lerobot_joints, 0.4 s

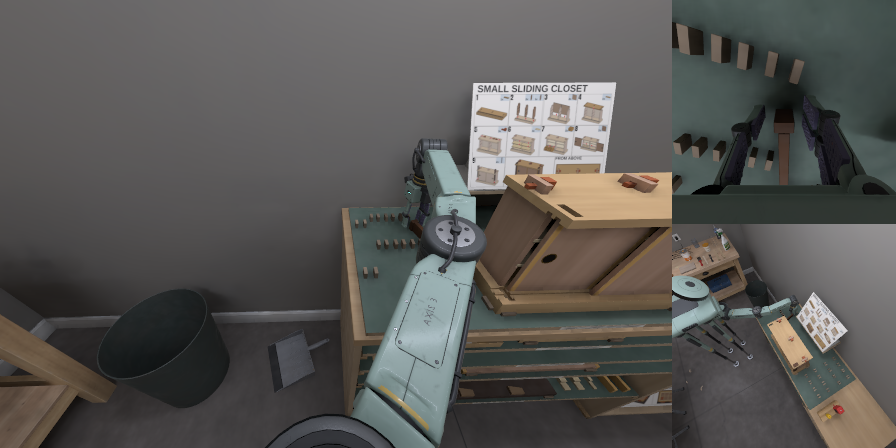R joints 42 99 -89 32 -86 98 -23, 857 -309 46, 0 0 -100, 23 -97 0, 48. Torso joints 617. Base. Camera 243 -5 511, 80 -4 -60, -6 -100 0
{"j1.pos": 42.3, "j2.pos": 98.8, "j3.pos": -89.5, "j4.pos": 32.1, "j5.pos": -85.5, "j6.pos": 97.9, "j7.pos": -23.3, "grip.pos": 40, "t1.pos": 617.4, "forward.pos": 0.0, "left.pos": 0.0, "turn_left.pos": 0.0}

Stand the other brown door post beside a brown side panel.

{"j1.pos": 43.0, "j2.pos": 98.0, "j3.pos": -89.6, "j4.pos": 33.4, "j5.pos": -85.7, "j6.pos": 96.9, "j7.pos": -22.6, "grip.pos": 40, "t1.pos": 617.5, "forward.pos": 0.0, "left.pos": 0.0, "turn_left.pos": 0.0}
